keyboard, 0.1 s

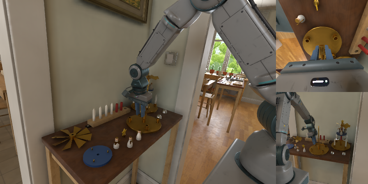R 40 292 639, 13 98 17, -79 0 61, 20. Base. Camera 369, 3 27 96, 100 -9 0

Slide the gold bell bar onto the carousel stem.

> z8
